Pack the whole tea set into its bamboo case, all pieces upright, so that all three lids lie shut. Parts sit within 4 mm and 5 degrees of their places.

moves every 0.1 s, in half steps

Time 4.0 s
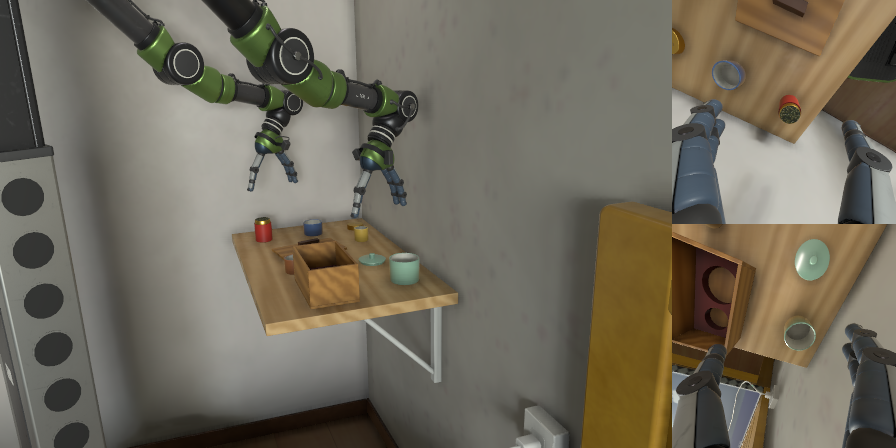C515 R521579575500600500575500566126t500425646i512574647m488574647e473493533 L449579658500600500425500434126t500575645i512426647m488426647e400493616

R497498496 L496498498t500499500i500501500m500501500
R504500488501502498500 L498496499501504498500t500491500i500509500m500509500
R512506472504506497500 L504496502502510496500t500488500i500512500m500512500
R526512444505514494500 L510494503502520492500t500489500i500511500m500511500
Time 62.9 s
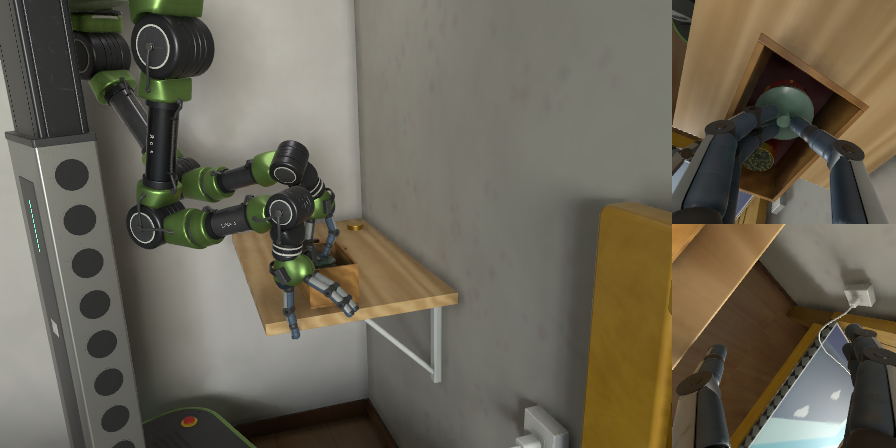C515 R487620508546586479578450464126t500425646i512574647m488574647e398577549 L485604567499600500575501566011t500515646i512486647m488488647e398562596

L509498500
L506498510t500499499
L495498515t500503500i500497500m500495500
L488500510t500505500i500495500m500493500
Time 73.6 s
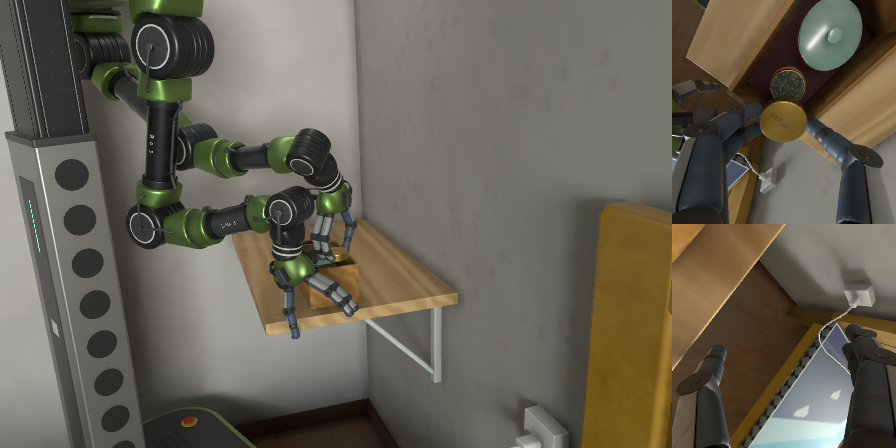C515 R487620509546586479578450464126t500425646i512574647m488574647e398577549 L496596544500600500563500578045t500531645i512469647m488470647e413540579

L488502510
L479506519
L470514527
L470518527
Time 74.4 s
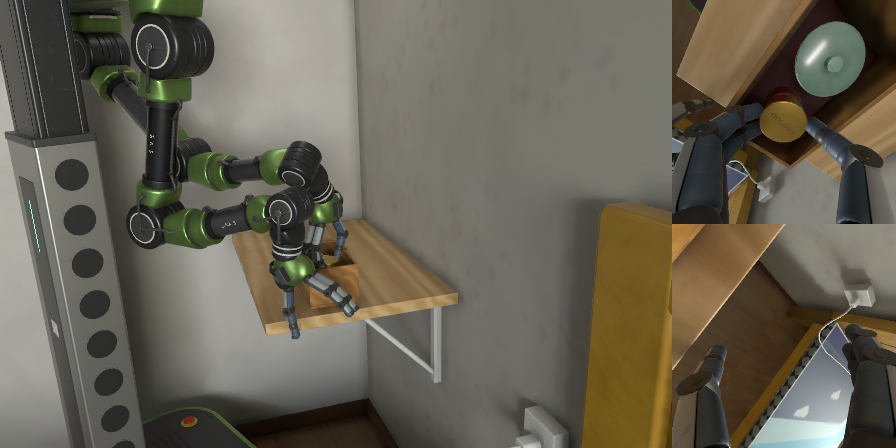C515 R487620508546586480578450464126t500425646i512574647m488574647e398577549 L491603549500600500563500578045t500532645i512469647m488470647e408549583

L497520501t500498500i500502500m500502500
Lt500501500i500499500m500499500
L499502502t500502500i500498500m500498500
Lt500503500i500496500m500496500
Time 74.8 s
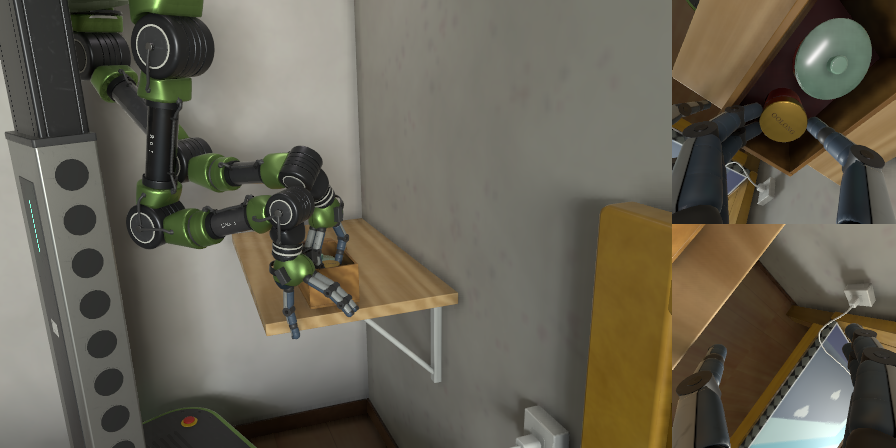C515 R487620509546586479578450464126t500425646i512574647m488574647e398577549 L491605549500600500563500578049t500534646i512468647m488468647e408549583

Lt500504500i500495500m500495500
L497500501i500495500m500495500
L497496501t500506500i500491500m500491500
L496490500i500490500m500490500
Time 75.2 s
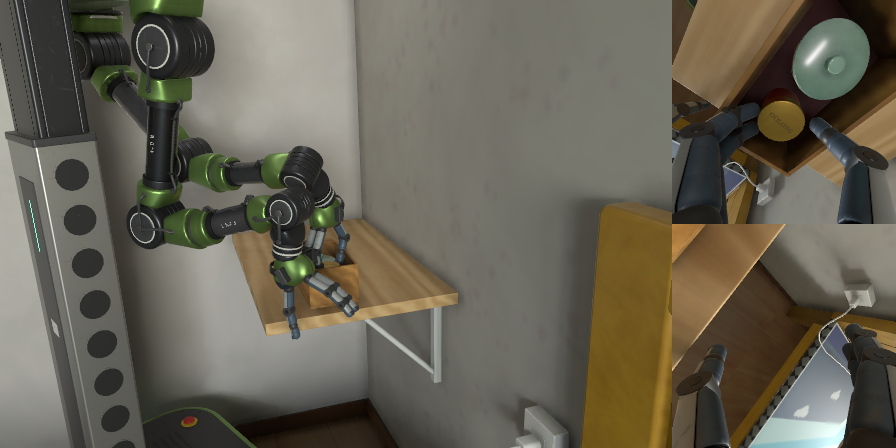C515 R488620509546586479579450464126t500425646i512574647m488574647e398577549 L491605550500600500563500578058t500539646i512464647m488464647e408549584

L496478498i500490500m500491500
L496470498i500491499m500493499
L498466499m500500499
L497468501i500501500m500503500
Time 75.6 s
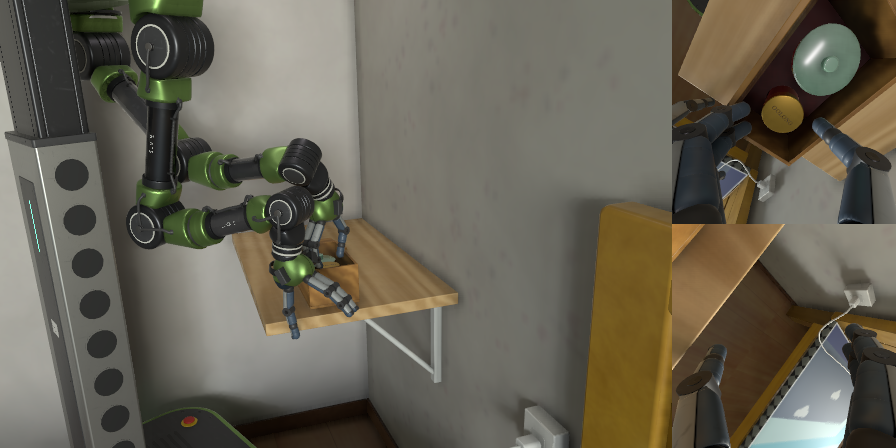C515 R487620508546586479578450464126t500425646i512574647m488574647e398577549 L491600549500600500563500578068t500541646i512455646m488457646e408549584

L497476501i500504500
hold
Li500503500
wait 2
R497496501 L497496501
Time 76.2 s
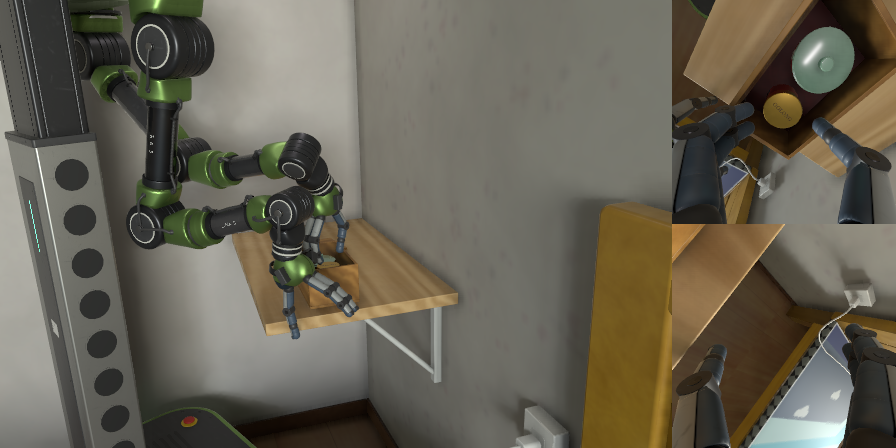C515 R487620508546586479578450464126t500425646i512574647m488574647e398577549 L491598549500600500563500578064t500541646i512459646m488460647e408549583

R497486501e500488500 L497486501e501486498
R497472501e500474500 L497472501e501472498
R497456501e500458500 L498456499e501456498
R497444501e503452499 L498444499e501448498
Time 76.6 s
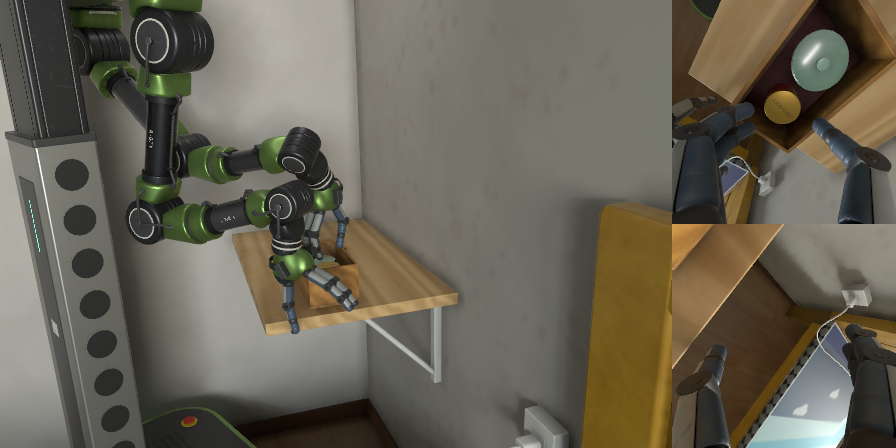C515 R487616509546586479578450464126t500425646i512574647m488574647e398573549 L491594550500600500563500578064t500541646i512459646m488460647e408545583

R498438499e503450499 L497438501e501446498
R498438499e503448499 L497436501e501446498
R498442499e503448499 L497442501e501446498
R497444501e500448500 L497446501e501446498
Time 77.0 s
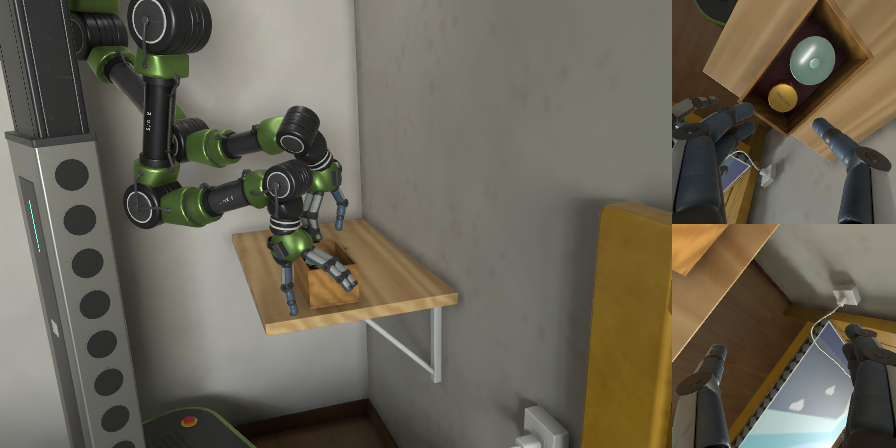C515 R487606508546586479578450464126t500425646i512574647m488574647e398564549 L491584550500600500563500578064t500541646i512459646m488460647e408536583

R497446501e501448498 L497448501e501446498
R497446501e501448498 L497448501e501446498
R497446501e500448500 L497444501e501446498
R497448501e503448499 L497446501e501446498
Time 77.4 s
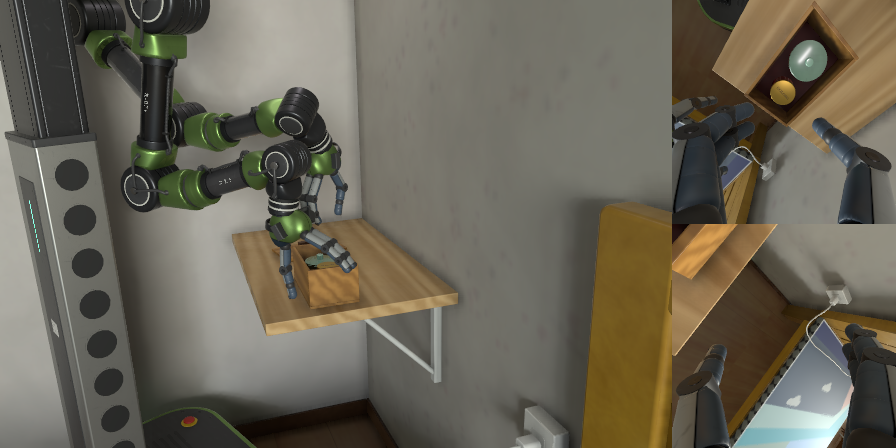C515 R487597509546586479578450464126t500425646i512574647m488574647e398555549 L491575550500600500563500578064t500541646i512459646m488460647e408527583

R497448501e503448499 L497446501e501446498
R498448499e503448499 L497448501e501446498
R498446499e503448499 L498446499e501446498
R498450499e500448500 L498452499e501446498
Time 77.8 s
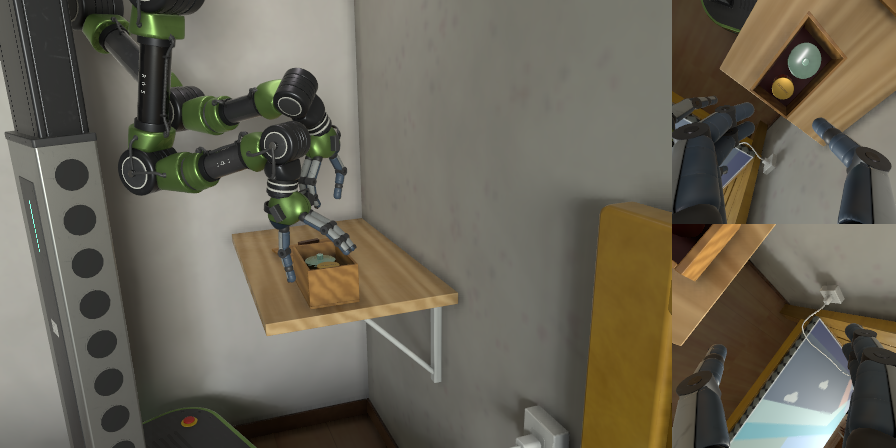C515 R487588508546586480578450464126t500425646i512574647m488574647e398546549 L491566550500600500563500578064t500541646i512459646m488460647e408518583

R497460501e499450502 L497460501e501448498
R497476501e499466502 L496476500e500466500
hold
hold
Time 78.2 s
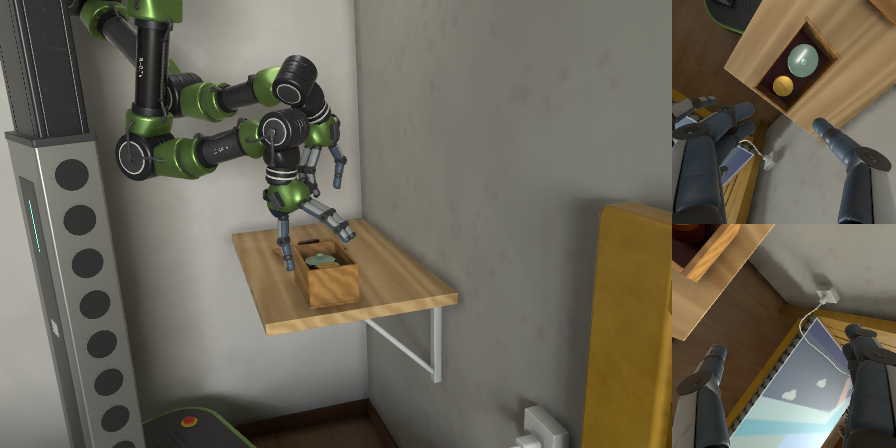C515 R487583508546586479578450464126t500425646i512574647m488574647e398539549 L491561550500600500563500578064t500541646i512459646m488460647e408511583

hold
hold
L495506515501494498500t500498500i500502500m500502500
L490516533501486498500t500490500i500510500m500510500
L484532562500474500500t500488500i500512500m500512500
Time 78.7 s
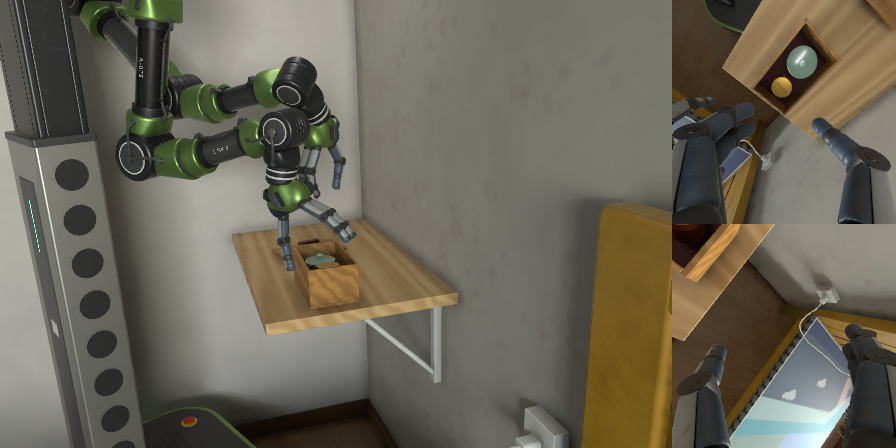C515 R488583508546586480578450464126t500425646i512574647m488574647e398539549 L491562551500600500560499580060t500539646i512462646m488462647e407512584

L480544582500466500500t500488500i500512500m500512500
L477552598500460500500t500489500i500512500m500512500
L475558606500458500500t500497500i500502500m500502500
L474560608500456500500t500497500i500502500m500503500
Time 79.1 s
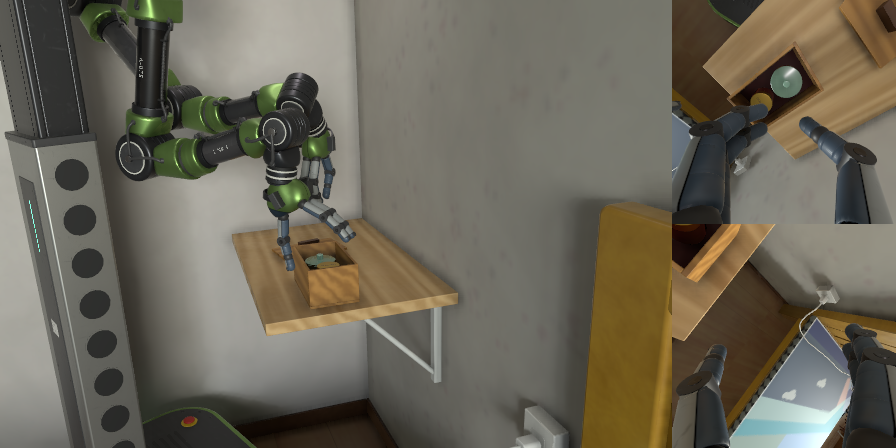C515 R488583509546586480578450464126t500425646i512574647m488574647e398539549 L487570567500600500541500591033t500525646i512475646m488475647e404519592

L474560608500456500500t500498500i500501500m500501500
L474560608500456500500t500494498i500505499m500505499
L473558610500456500500t500499500i500501500m500501500
L475560611502454501500t500496499i500502499m500503499
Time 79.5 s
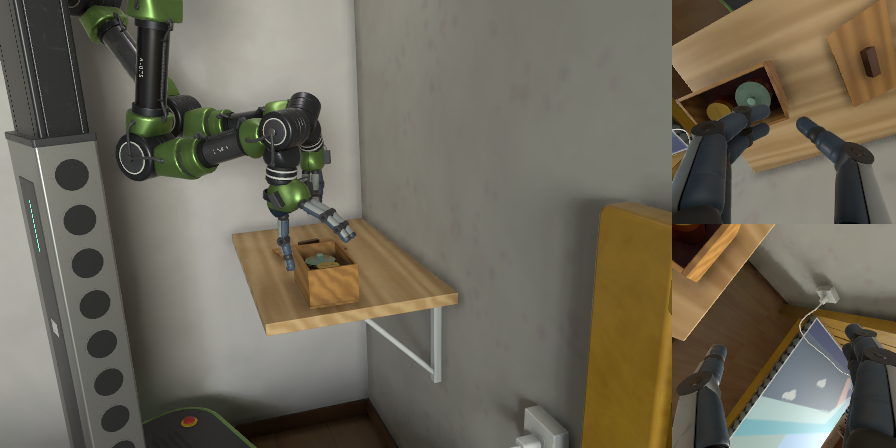C515 R488583509546586480578450464126t500425646i512574647m488574647e398539549 L483581586501600500516500599028t500522645i512477646m488477646e400525601

L475560611502454501500t500501501i500501501m500501501
L474560608500454500500t500498500i500502500m500502500
L474560608500456500500t500495498i500504499m500504499
L474560608500456500500t500501500i500501500m500500499
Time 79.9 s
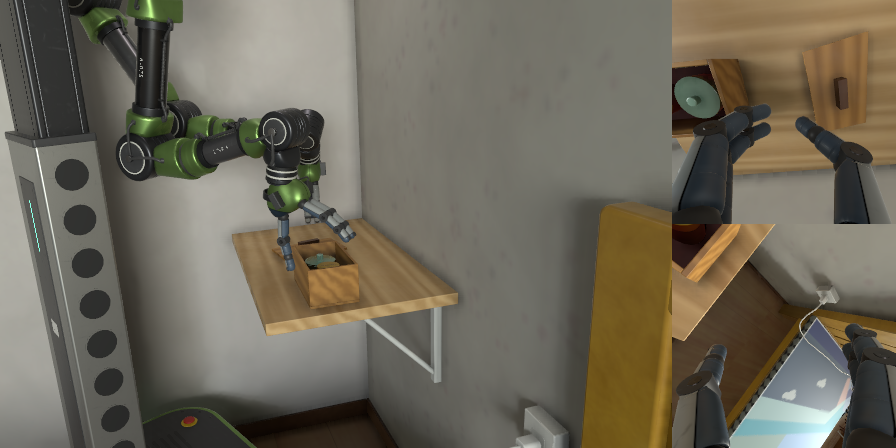C515 R488583509546586480578450464126t500425646i512574647m488574647e398539549 L479592605500600500488500599025t500521645i512478646m488479646e398528609

L476558609500456500500m500499500
L476556604500458500500
L478552596503462499500
L480542575503470499500
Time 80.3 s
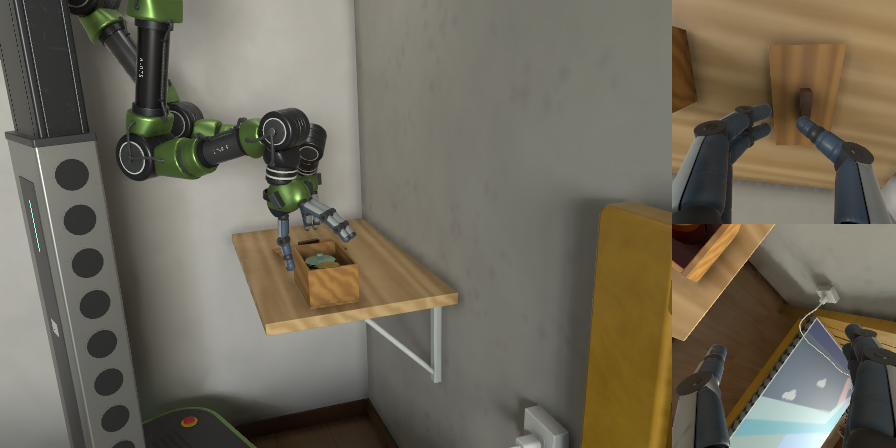C515 R488583509546586480578450464126t500425646i512574647m488574647e398539549 L476602623500600500464500593027t500522645i512478646m488478646e398529617

L484528553500478500500
L490514529500488500500
L495504513
hold
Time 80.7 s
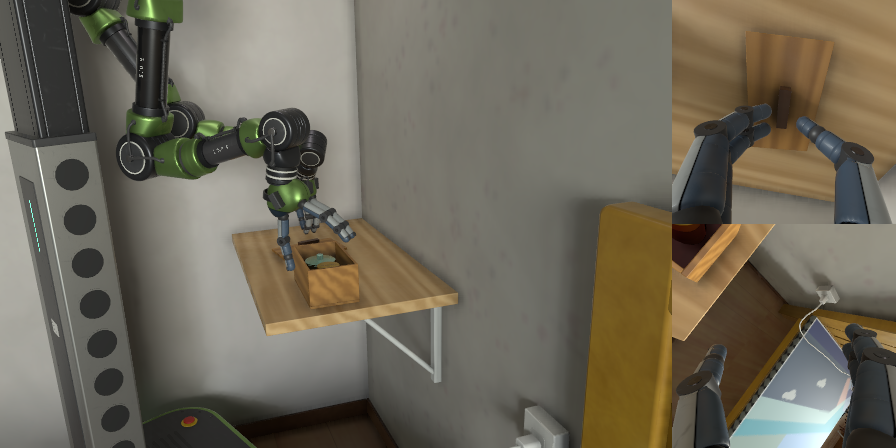C515 R488583509546586479578450464126t500425646i512574647m488574647e398539549 L474606630500600500454500589027t500523645i512478646m488478646e398529619

hold
L500516500
L502532501
L502544501
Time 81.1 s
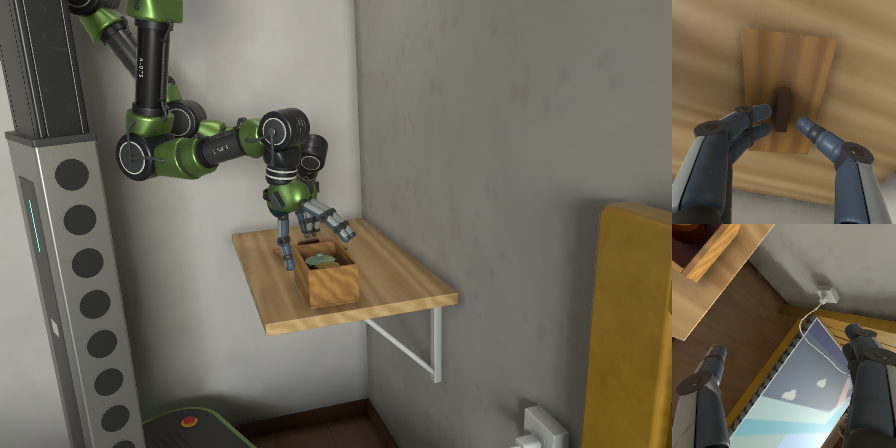C515 R487583509546586479578450464126t500425646i512574647m488574647e398539549 L474610630500600500455500589027t500523645i512478646m488478646e399528619

L502542501
L500538500
L498532499t500497500i500504500m500503500
L498522499t500496500i500505500m500504500
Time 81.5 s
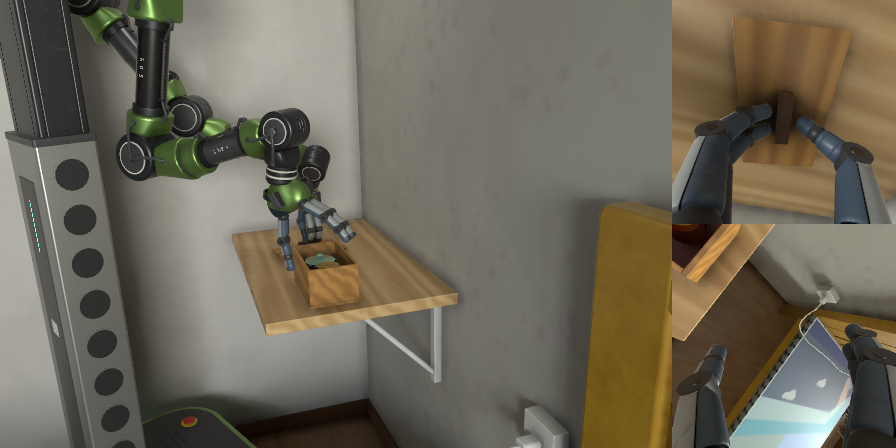C515 R488583509546586479578450464126t500425646i512574647m488574647e398539549 L475616630500600500455500589025t500521645i512480646m488479646e403526619

L496512498t500496500m500504500
L498504499t500496500i500505500m500504500
Lt500496500i500505500m500504500
Lt500496500m500504500
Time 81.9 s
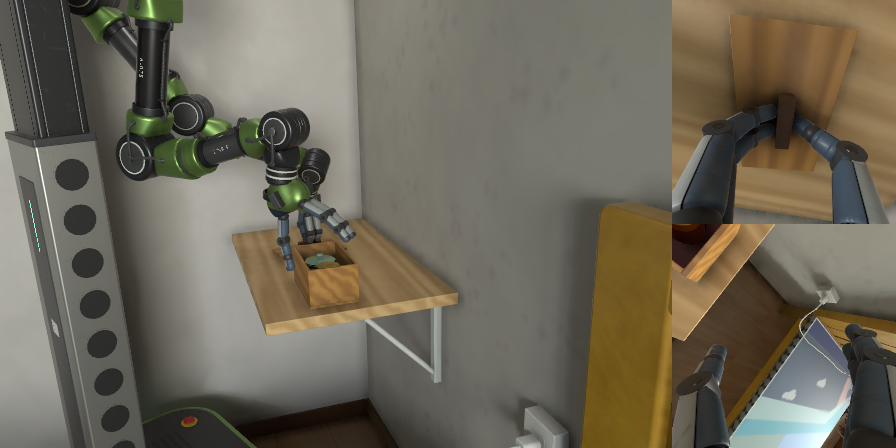C515 R487583509546586479578450464126t500425646i512574647m488574647e398539549 L475618630500600500455500589015t500517645i512485647m488484646e405525619

Lt500496500i500505500m500504500
Lt500501500i500500499m500504500
Lt500499500i500501500m500501500
Lt500491497i500507498m500506498
Lt500483492i500513495m500511495
Lt500479490i500517493m500515493
L497496501
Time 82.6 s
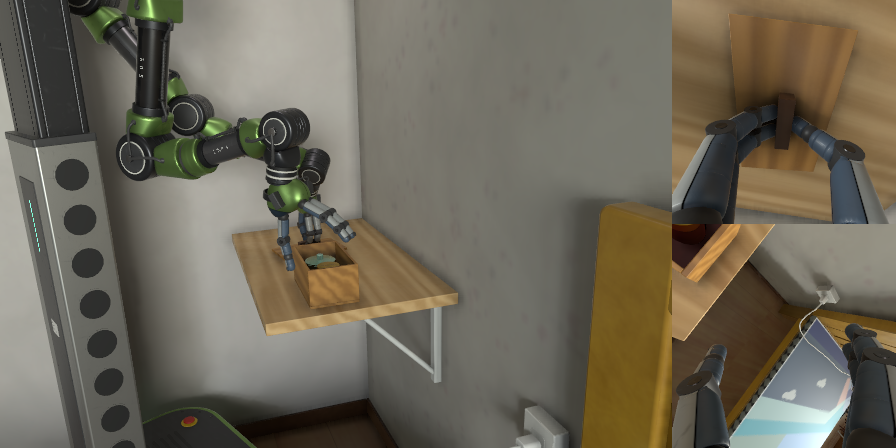C515 R488583509546586479578450464126t500425646i512574647m488574647e398539549 L475618630500600500455500589010t500514645i512487646m488486646e405525619

L497480501i500517493m500515494
L498460499500502500500
L500430496500504500500
L503408490500508500500
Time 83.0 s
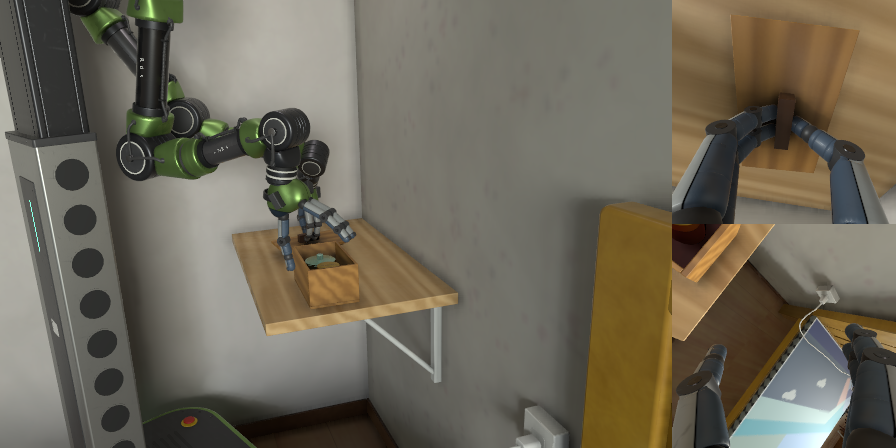C515 R488583509546586479578450464126t500425646i512574647m488574647e398539549 L475610630500600500456500590010t500514645i512487646m488486646e401527619

L509404478500518500500
L515416467500528500500
L523440455500538500500
L527458451500542500500
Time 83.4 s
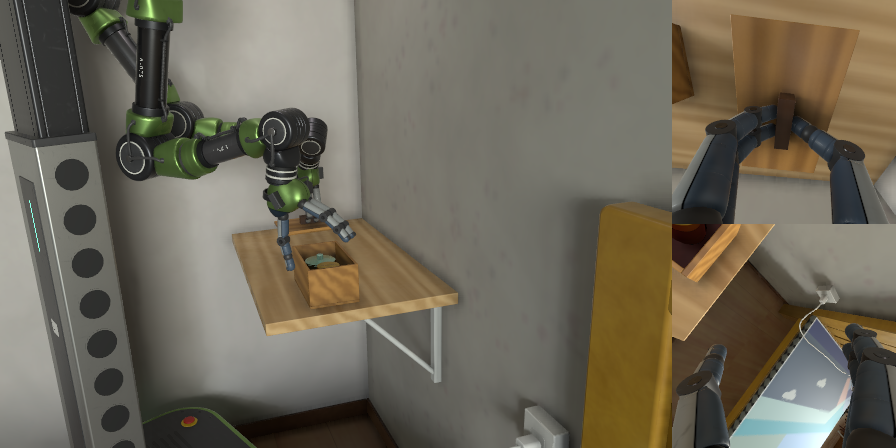C515 R487583509546586479578450464126t500425646i512574647m488574647e398539549 L478597624500600500472500596010t500514644i512487646m488486646e398529617

L529474447500544500500
L529482447500544500500
L527486447500544500500
L528486445501544498500
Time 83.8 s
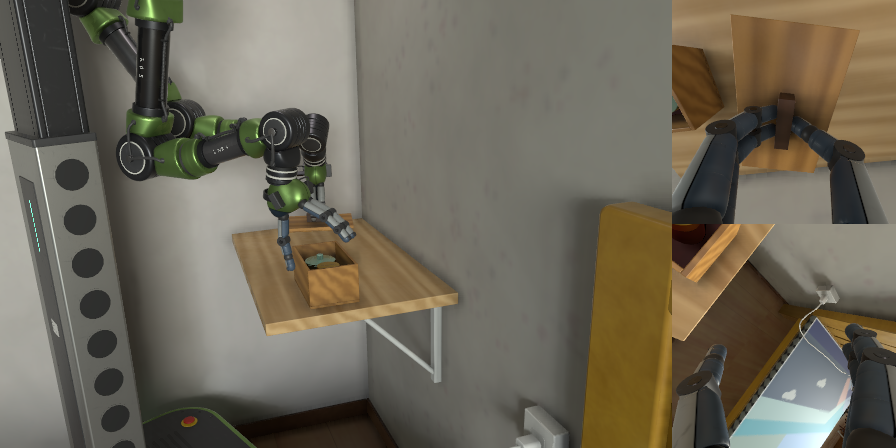C515 R488583509546586479578450464126t500425646i512574647m488574647e398539549 L484594615500600500498500600010t500514644i512487646m488486646e399528613

L528486445501544498500
L528486445499546497500
L529486447498546499500
L529486447498546499500
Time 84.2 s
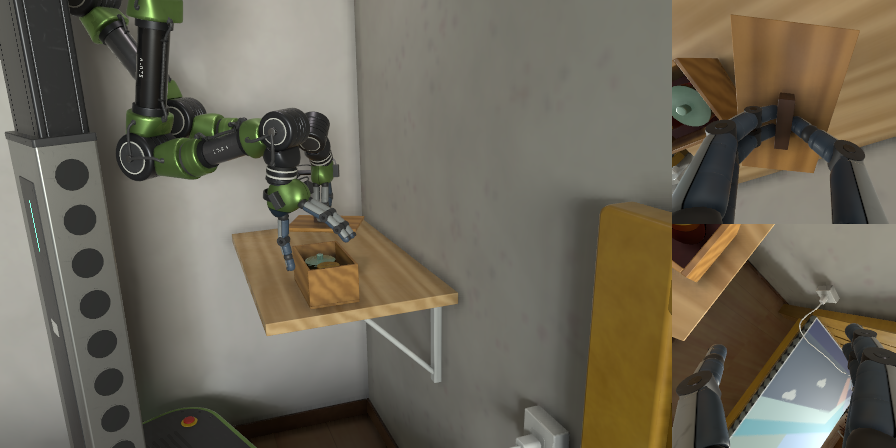C515 R488583508546586479578450464126t500425646i512574647m488574647e398539549 L489592605500600500525500597010t500514644i512487646m488486646e401526610

L529486447500544500500
L527488447500544500500
L529486447501544498500
L529486447499544497500
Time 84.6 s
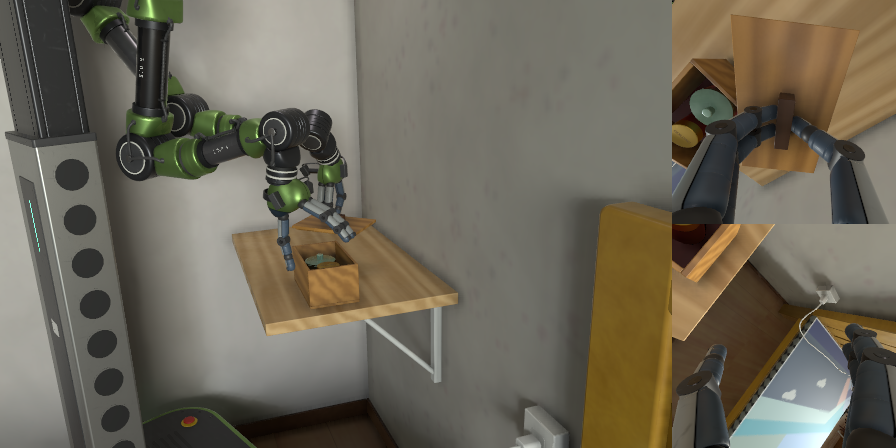C515 R488583509546586479578450464126t500425646i512574647m488574647e398539549 L495590596500600500550500587010t500514644i512487646m488486646e403524606

L527486447499544497500
L527486447498544499500
L529486447500546500500
L529486447500546500500m500516493
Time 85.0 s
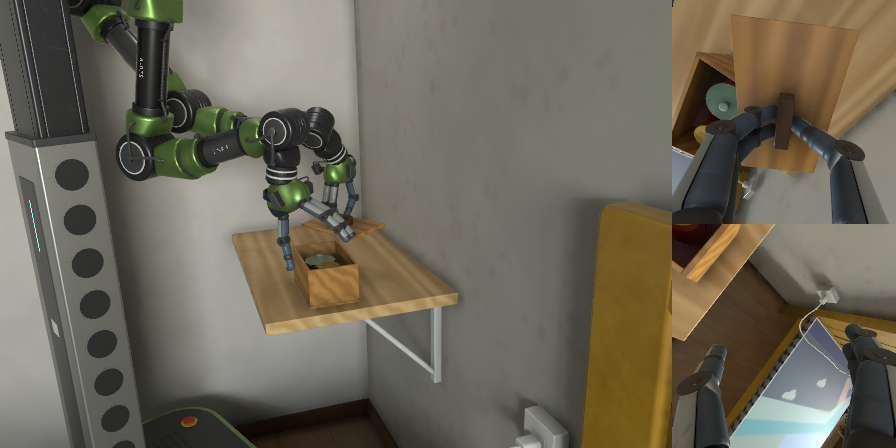C515 R488583509546586479578450464126t500425646i512574647m488574647e398539549 L500589587500600500572500570010t500514644i512487646m488486646e406521603

L530486446500546500500
L527486447498544499500
L528486445499544497500
L527486447499544497500
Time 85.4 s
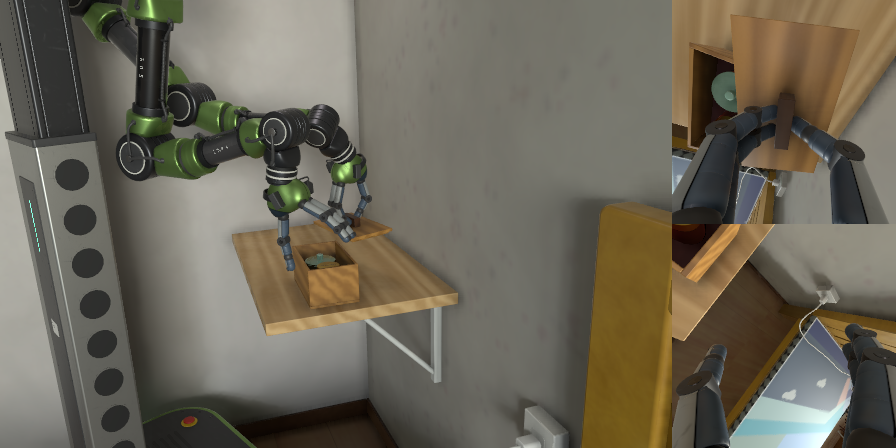C515 R488583509546586479578450464126t500425646i512574647m488574647e398539549 L505587577500600500588500548010t500514644i512487646m488486646e410517600

L527490451499542497500
L524496458500538500500
L517508466500528500500
L510514476500518500500
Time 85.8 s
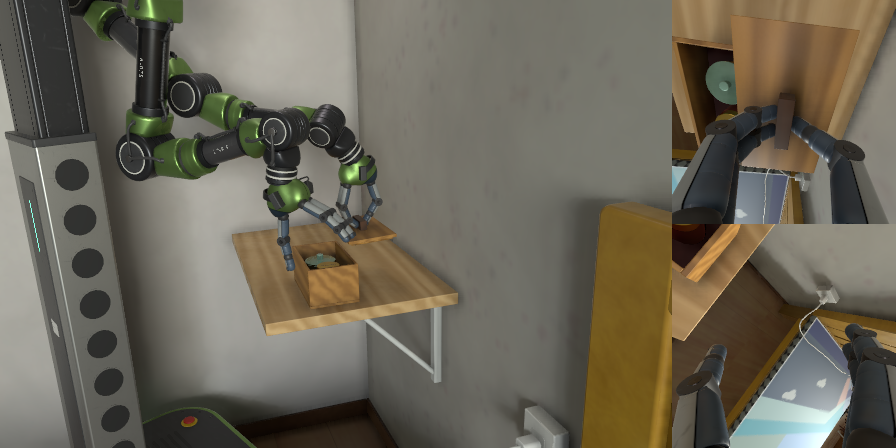C515 R488583508546586479578450464126t500425646i512574647m488574647e398539549 L510587570500600501596500529010t500514644i512487646m488486646e414512596

L504512488
L500504496498504499500
hold
hold
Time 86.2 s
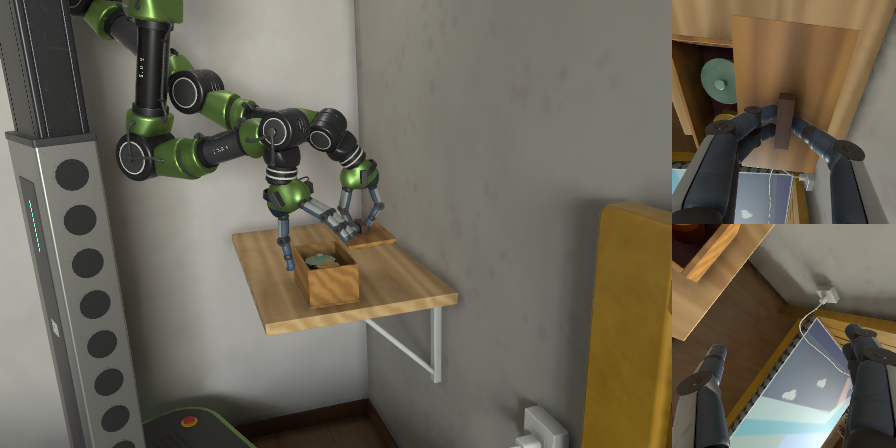C515 R488583509546586479578450464126t500425646i512574647m488574647e398539549 L510589569500600500597500526010t500514644i512487646m488486646e416510596

hold
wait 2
L480496494504500497500
L461496484505498494500
L432496474509498491500
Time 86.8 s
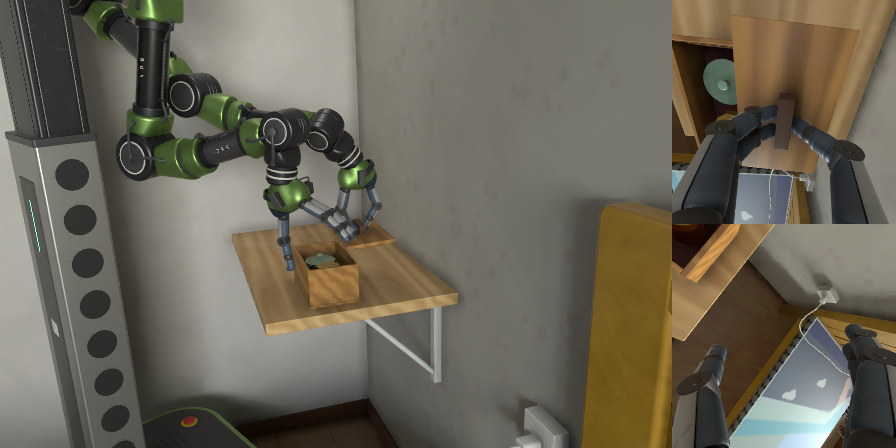C515 R488583509546586479579450464126t500425646i512574647m488574647e398539549 L508589568501600501597499526010t500514644i512487646m488486646e413513596

L414494467510498489500
L405494462509498491500
L406496463509498491500
L430504471508498493500
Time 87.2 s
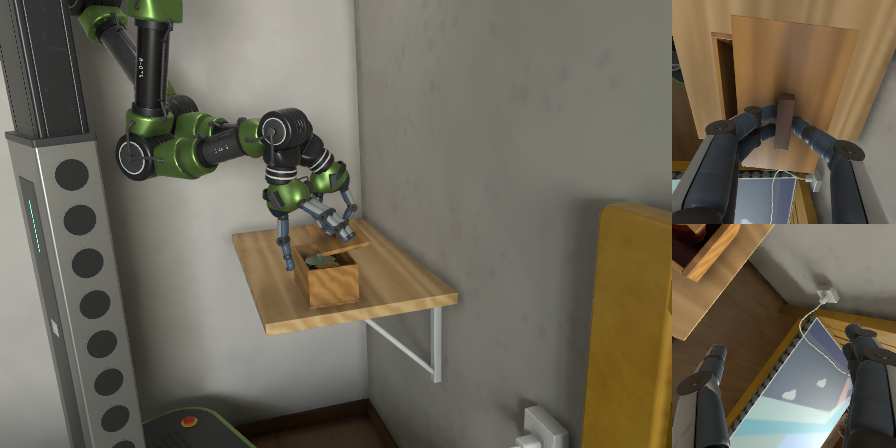C515 R487583508546586479578450464126t500425646i512574647m488574647e398539549 L494588562507600507596491527010t500514644i512487646m488486646e397525596

L452516480t500482492i500518492
L476522490
L488524496
L496520500
